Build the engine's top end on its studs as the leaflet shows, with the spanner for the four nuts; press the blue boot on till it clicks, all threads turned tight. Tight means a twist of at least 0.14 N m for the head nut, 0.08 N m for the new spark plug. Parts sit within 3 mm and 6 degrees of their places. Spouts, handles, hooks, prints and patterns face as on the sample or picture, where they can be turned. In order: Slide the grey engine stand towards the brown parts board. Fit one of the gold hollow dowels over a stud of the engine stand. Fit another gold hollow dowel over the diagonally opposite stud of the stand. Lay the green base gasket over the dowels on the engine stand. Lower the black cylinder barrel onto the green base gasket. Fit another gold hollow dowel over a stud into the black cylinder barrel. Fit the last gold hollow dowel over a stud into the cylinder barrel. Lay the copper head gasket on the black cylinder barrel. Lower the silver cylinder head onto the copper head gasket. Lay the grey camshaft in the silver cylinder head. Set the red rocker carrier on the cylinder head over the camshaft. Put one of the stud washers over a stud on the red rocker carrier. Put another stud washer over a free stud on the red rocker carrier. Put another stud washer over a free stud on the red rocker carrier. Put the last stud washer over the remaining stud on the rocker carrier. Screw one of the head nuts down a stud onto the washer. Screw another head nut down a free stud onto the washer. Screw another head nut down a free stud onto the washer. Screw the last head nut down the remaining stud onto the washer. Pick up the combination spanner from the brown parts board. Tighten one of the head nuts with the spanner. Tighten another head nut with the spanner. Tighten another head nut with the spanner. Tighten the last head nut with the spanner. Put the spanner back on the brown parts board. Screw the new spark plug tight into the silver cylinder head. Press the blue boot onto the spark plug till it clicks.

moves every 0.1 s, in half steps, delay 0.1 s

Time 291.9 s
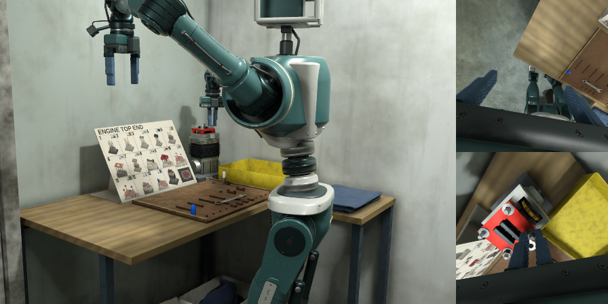C511 R481570792499600501600501509012e535524739 L428516587500600500532500595110e465474523

R498500500500604500500
R498500500500604500500
R498500500500604502500
R498500500500606502500
R498500500500606500500
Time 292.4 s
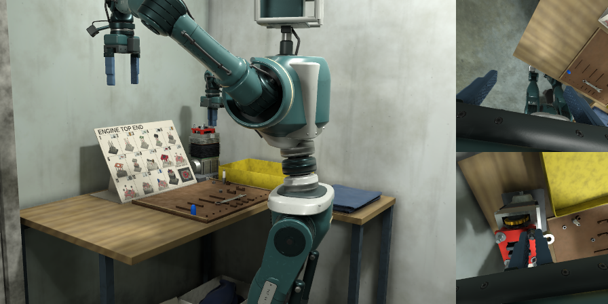C511 R481570792499600500571501429012e534524739 L429516587500600500532500595110e465474523

R498500500500606500500
R498500500500604500500
R498500500500602500500
R498500500500588500500
R498500500502568500500
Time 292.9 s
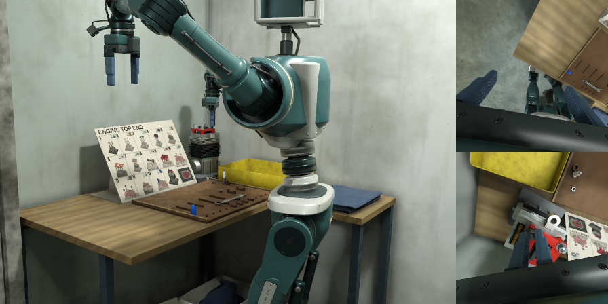C511 R481570792500600500476500403012e534525739 L429516587500600500532500595110e465474523

R498500500502538500500
hold
R498500500500502500500
hold
hold
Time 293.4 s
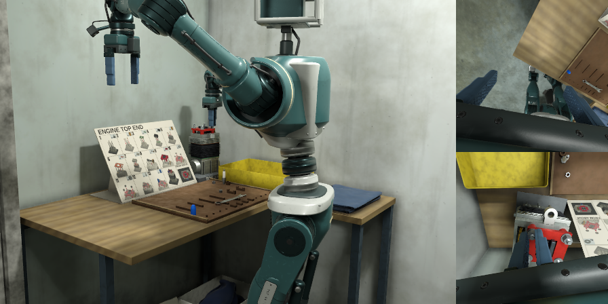C511 R481570792500600501460500408012e534525739 L429516587500600500532500595110e465474523

R498498500500498500510
R500498500500500500509
hold
R502498500
R502494500
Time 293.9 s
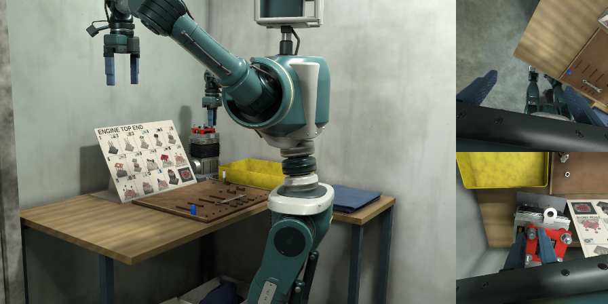C511 R481570792500600501459500409021e534525739 L428516587500600500532500595110e465474523

R502486500
R500480500
R500478500
R500486500
hold
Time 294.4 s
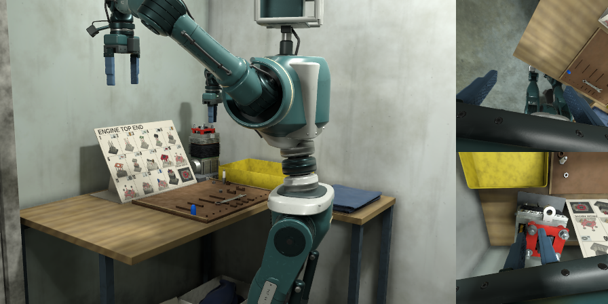C511 R481565792500600501460500409021e534523739 L428516587500600500532500595110e465474523

hold
R500500500
R500498500
R503486494
R507476483500496500500
R515478462500476500500
R522488443500456500500
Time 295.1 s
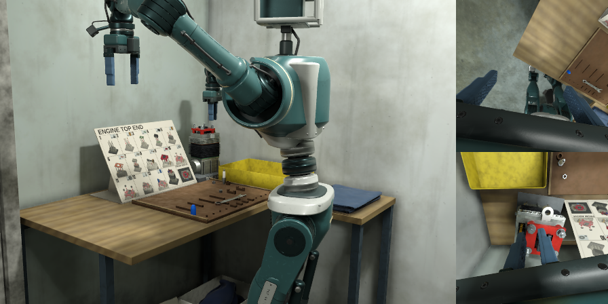C511 R481562790500600501461500408021e536523739 L428516587500600500532500595110e465474523

R525498435500444500500
R525506435498438500500
R522512441498434500500
R521514447498434500500
R519516450498434500500
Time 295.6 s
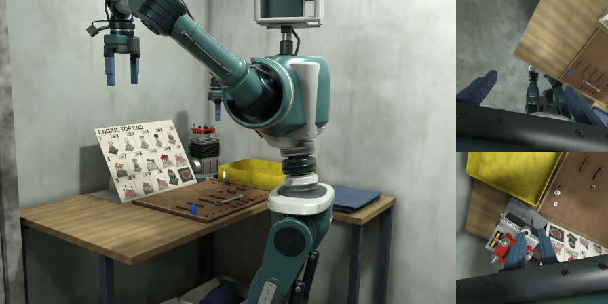C511 R488562773499600501516501401021e557525742 L428516587500600500532500595110e465474523

R518518452498434500500
R518518454500434500500
R515518458500434500500
R515520460498436500500
R515522460498436500500
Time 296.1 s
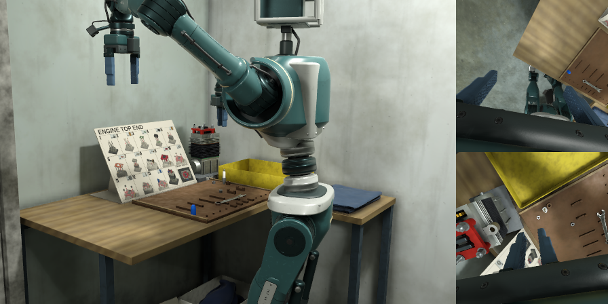C511 R493567761499600501570502429021e567524741 L429516587500600500532500595110e465474523

R515522462498436500500
R515522462500434500500
R514522464500434500500
R514524464500436500500
R514524464500436500500
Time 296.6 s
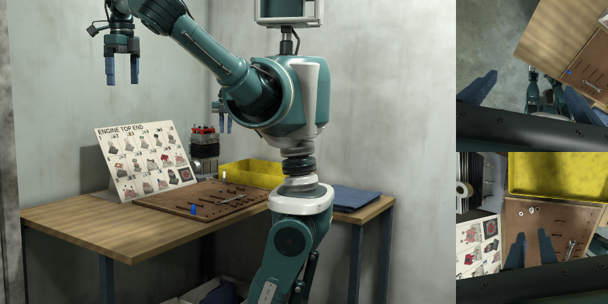C511 R497573751499600501598501482021e573522740 L428516587500600500532500595110e465474523

R514526464498434500500
R514528466498434500500
R512530468500436500500
R512530468500436500500
R512532466500434500500
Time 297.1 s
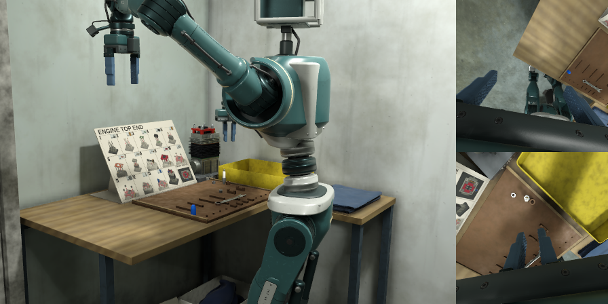C511 R500580742499600500593501536021e576520740 L428516587500600500532500595110e465474523

R514534468500434500500
R513538470500436500500
R511542469500436500500
R511546469500434500500
R511550469500434500500
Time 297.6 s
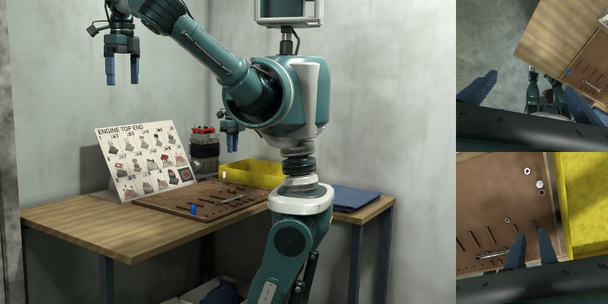C511 R504591733499600500551500586021e578520739 L428516587500600500532500595110e465474523

R511556473500438500500
R508560479500444500500
R507558485500452500500
R504550490500466500500
R503540494500480500500
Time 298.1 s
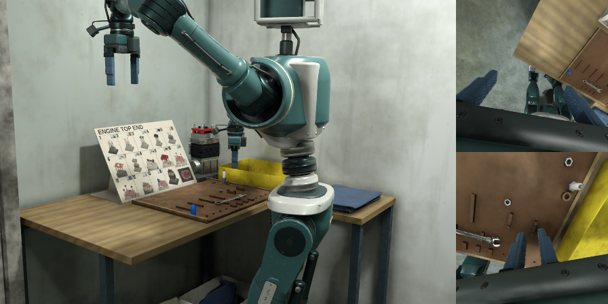C511 R506606727499600500501500600021e576524740 L428516587500600500532500595110e465474523

R500522498
R500506500500498500500
hold
hold
R500500500 B503498505
B509493519
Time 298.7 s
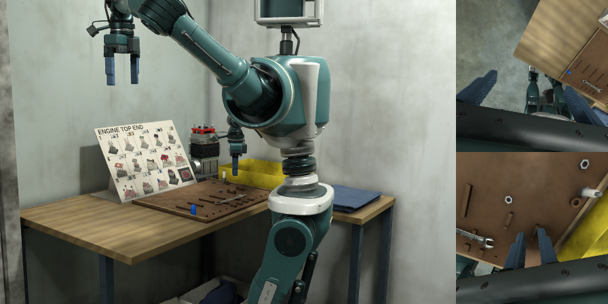C511 R506610726499600500495500600021e575525740 L428516587500600500532500595110e465474523

B517488535
B521485542
B518487535
B509493518
hold
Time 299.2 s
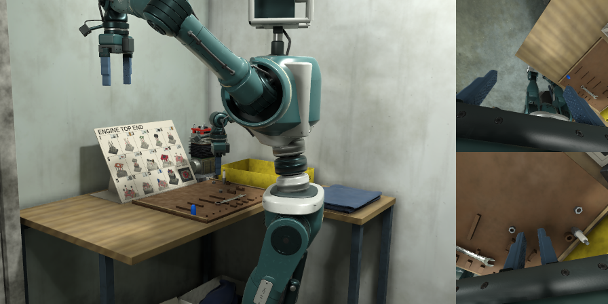C511 R486611729499600500483500599021e552525751 L425517582500600500521500598110e469474522

hold
hold
hold
hold
hold
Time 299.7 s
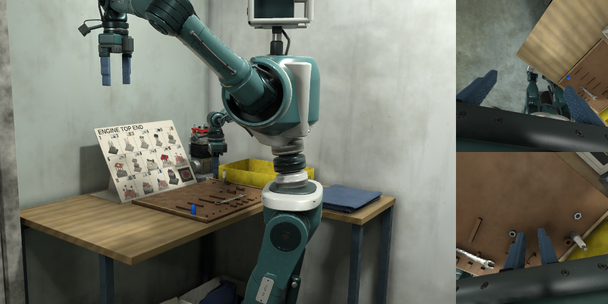C511 R486611729499600500484500599021e553525750 L425516582500600500521500598110e469474522

R505492493500496500509
R509488481500490500500
R518500467500476500500
R524516457500462500500
R524532457500456500500
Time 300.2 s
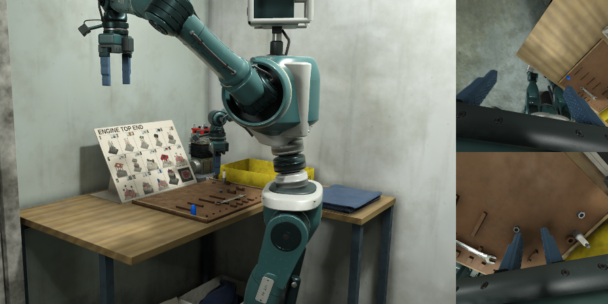C511 R489609725499600500475500597030e554524750 L425516582500600500521500598110e469474522

R518540465500460500500
R512538478500472500500
R506528491500484500500
R502516498
hold
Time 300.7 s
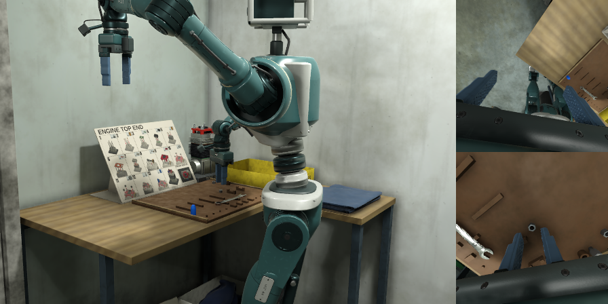C511 R493618717499600500447499585030e552528750 L425516582500600500521500598110e469474522

hold
hold
R498508500500500500492
R498518500
R500524500498498500500
R500522500
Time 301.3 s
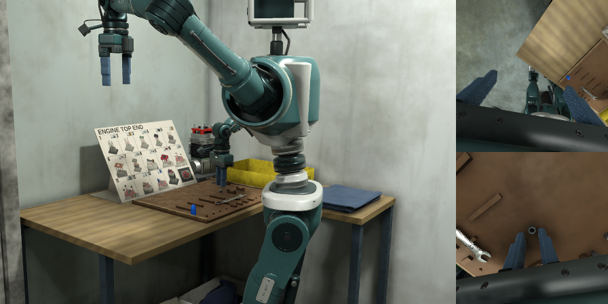C511 R493621717499600500447499585022e551529750 L425516582500600500521500598110e469474522

R500520500500500500500
R500518500
R500512500
hold
hold
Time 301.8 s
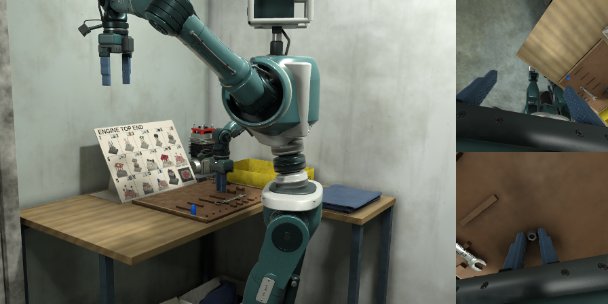C511 R493626717499600500446500584022e550532750 L425516582500600500521500598110e469474522

hold
R500500500500500500478
hold
hold
hold
hold
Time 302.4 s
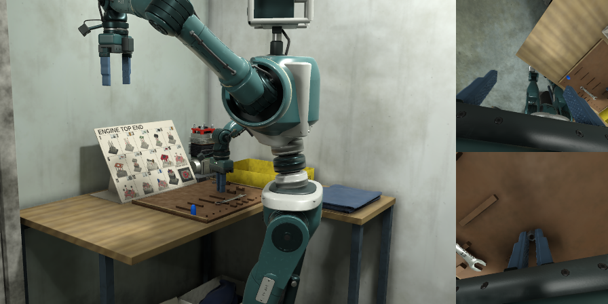C511 R493626717499600500446500584012e550532750 L425516582500600500521500598110e469474522

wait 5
R500492500
R500480500
R500466502
R499452504500498500500
R498434510500494500500
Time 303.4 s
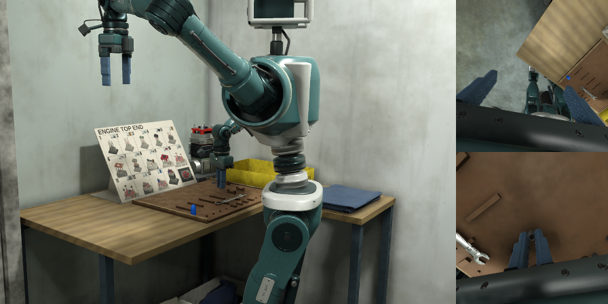C511 R493621718499600500446500584012e551530750 L425516582500600500521500598110e469474522

R495416517500488498500
R491406531500482498500
R488402547500476500500
R486406560500472500500
R484412570500470500500
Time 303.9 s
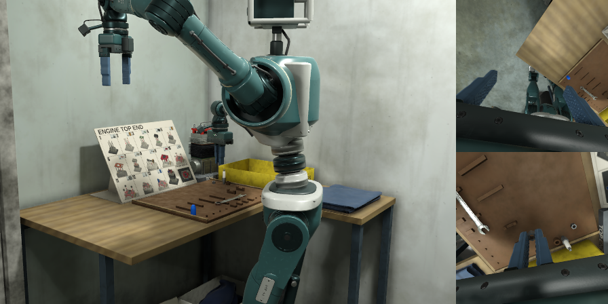C511 R491597726499600500433499575012e558519750 L425516582500600500521500598110e469474522

R480420580500466500500
R477428585500464500500
R476434591500464500500
R476440595500464500500
R475448597502462500500
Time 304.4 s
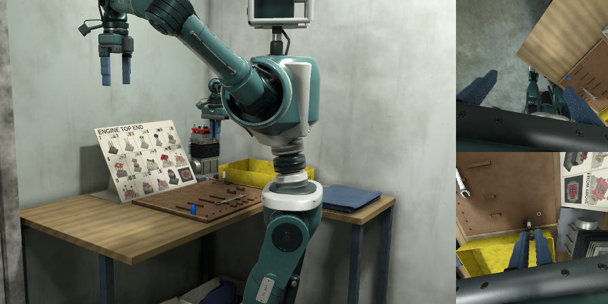C511 R484575751499600499412499547012e560516749 L425516582500600500521500598110e469474522

R475454601502462500500
R474458605502464500500
R474462607502466500500
R474470607502468498500e430530506
R473476609502470498500
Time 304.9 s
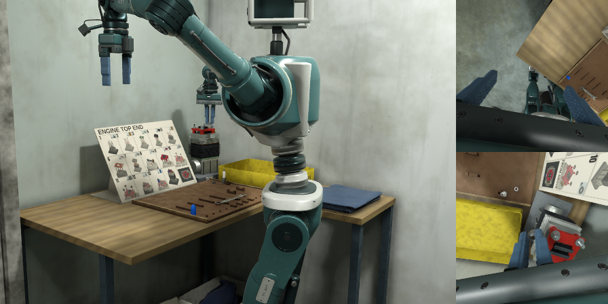C511 R478564776498600499402499520012e550522751 L425516582500600500521500598110e469474522

R472482605504474501500
R474496595504480501500
R481506574504488499500
R488514547502494498500
R494514525
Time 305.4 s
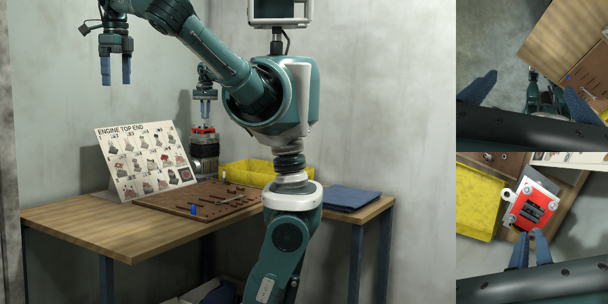C511 R472562799499600499400499502012e527525749 L425516582500600500521500598110e469474522

hold
hold
R500500502502500500500
hold
R500502500
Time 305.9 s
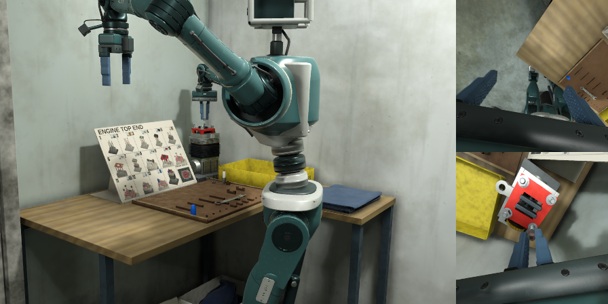C511 R471564801499600500400499501012e523524748 L425516582500600500521500598110e469474522

R500506500
R500508502
R500510502
R500510500
R500510500
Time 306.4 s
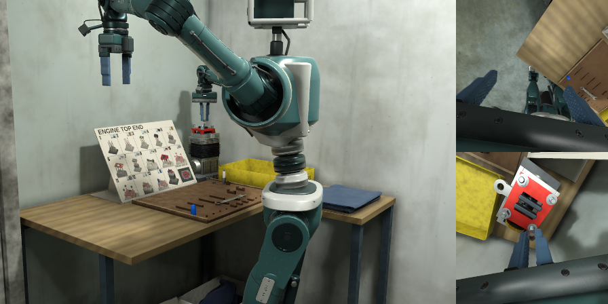C511 R471566802499600500400499501012e523525748 L425516582500600500521500598110e469474522

R500508500
R500510500
R500510500
R500510500
R500508500
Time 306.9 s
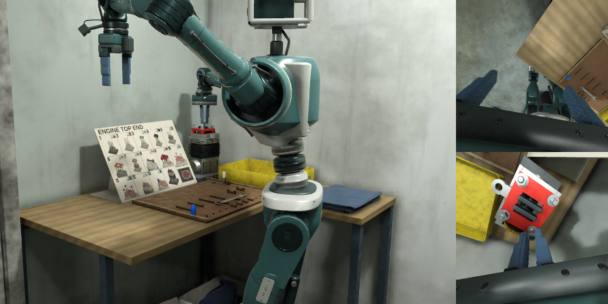C511 R471568802499600500400499501012e524526748 L425516582500600500521500598110e469475522

R500508500
R500506500
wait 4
R502502502
hold
hold
R502502502502506500500
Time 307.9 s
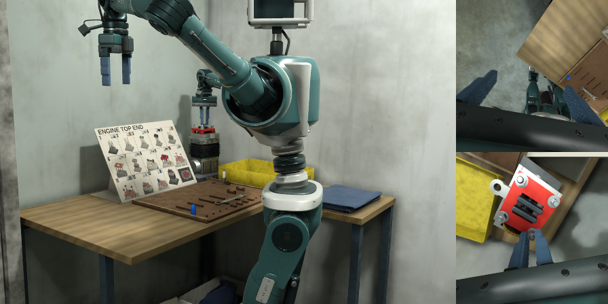C511 R471570802499600500400499501012e524526748 L425516581500600500521500598110e469474522

R502502502502518500500
R502502502500552500500
R502502502500588500500
R502504502500606500500
R502502502500610500500
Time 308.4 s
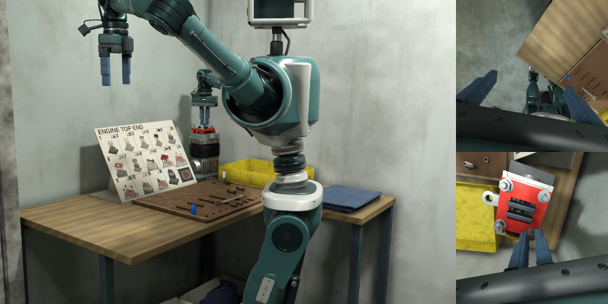C511 R471570802499600500407499537012e524527748 L425516581500600500521500598110e469475522

R502502502500610500500
R502502502500610500500
R502502502500610500500
R502502502500612500500
R499502504500612500500
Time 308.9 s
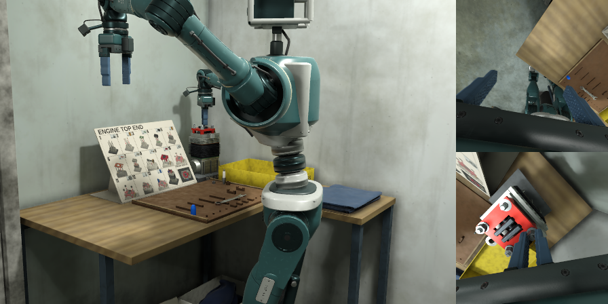C511 R471570801499600500481500598012e524527748 L425516581500600500521500598110e469475522

R499502504502610500500
R501502504502610500500
R501502504502612500500
R501502504502612500500
R501502504502610500500
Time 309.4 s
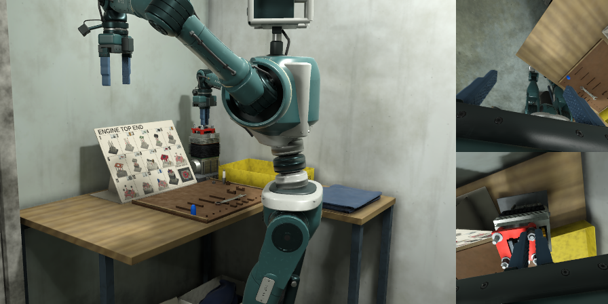C511 R471570801499600500580501560012e523528748 L425516581500600500521500598110e469474522

R501502504502610500500
R501502504502610500500
R501502506502610500500
R501502506502610500500
R501502504502612500500
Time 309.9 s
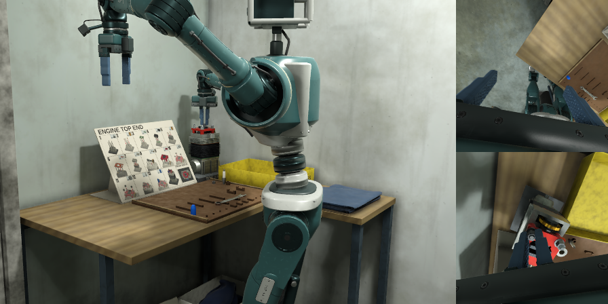C511 R471570801499600500597501474012e523529748 L425516581500600500521500598110e469474522

R503502505500612500500
R503502505500612500500
R503502505502610500500e496510499
R503502505502610500500
R503502505500608500500
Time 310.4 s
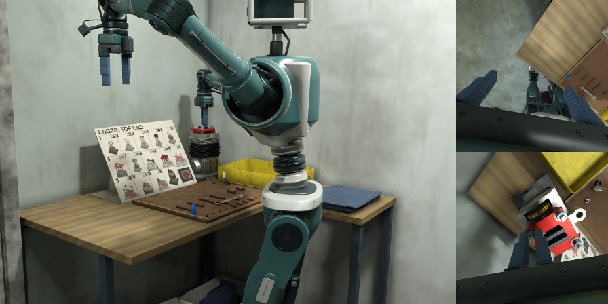C511 R471570801499600500519500402012e522531747 L425516581500600500521500598110e469474522

R503502505500592500500
R503502505502572500500
R503502505500542500500
R504502503500516500500
hold
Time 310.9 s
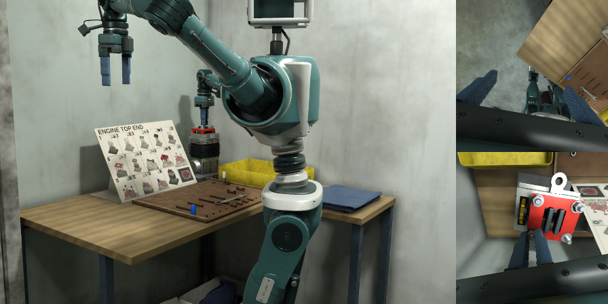C511 R471570801499600500458500409012e522531747 L425516581500600500521500598110e469474522

hold
R500500500
hold
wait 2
R502502502500494500512
R504502503500482500500
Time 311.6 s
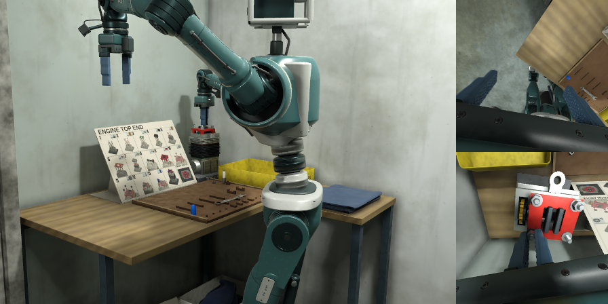C511 R471570801499600500457500410012e522531747 L425516582500600500521500598110e469474522

R502500502500446500500
R500500498500410498500
R501500496500392498500
R503500494500388498500
R505500497498388498500
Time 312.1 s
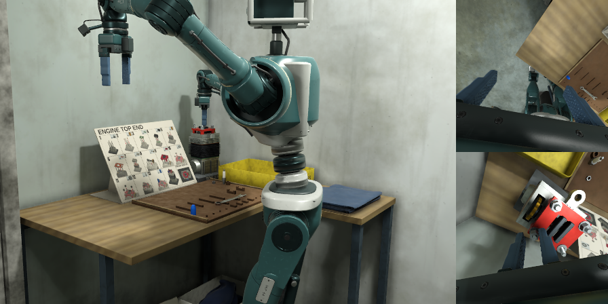C511 R471570802499600501523501403024e523530748 L425516582500600500521500598110e469474522

R500500500500388500500
R498500500500388500500
R500500500500388498500
R500500500500390500500
R498500498500388500500
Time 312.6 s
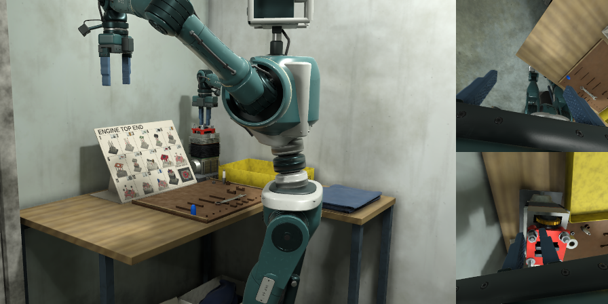C511 R472570802499600500596501471024e523529748 L425516582500600500521500598110e469474522

R500500500500388500500
R500500500500390500500
R500500500500390500500
R498500500500388500500
R500500500500388500500
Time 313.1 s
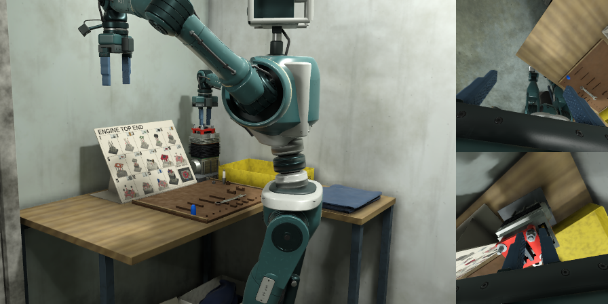C511 R471570802499600500581501559024e524528748 L425516582500600500521500598110e469474522

R500500500500390498500
R500500500500390498500
R500500498500390500500
R502500500500390500500
R502500500500388500500
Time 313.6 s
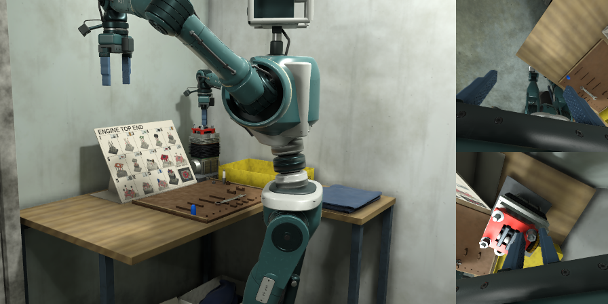C511 R471570801500600500492500600024e524527748 L425516582500600500521500598110e469474522

R500500500500388500500
R498500500500390500500
R498500500500390500500
R500500500500392500500
R500500500500408500500
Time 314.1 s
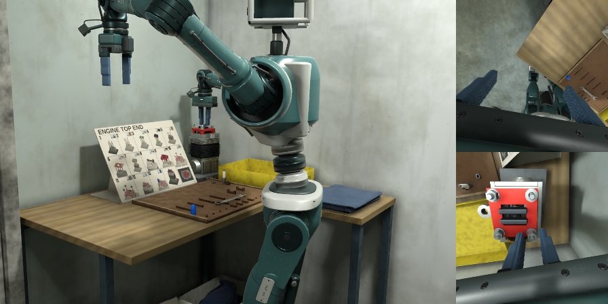C511 R471570801499600501406499535024e525526749 L425516582500600500521500598110e469474522

R500500500500428500500
R500500500500458500500
hold
hold
hold
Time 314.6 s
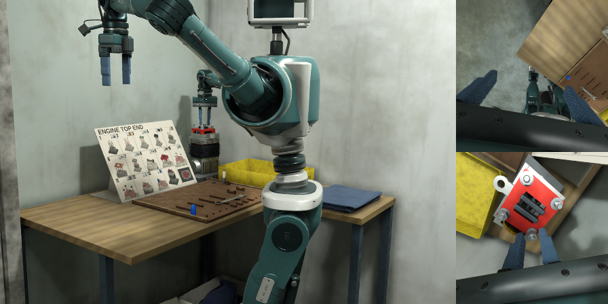C511 R471570802499600501400499491024e525526749 L425516582500600500521500598110e469474522

hold
hold
R498498500
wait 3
R500502500500506500476
R500502500500518500500
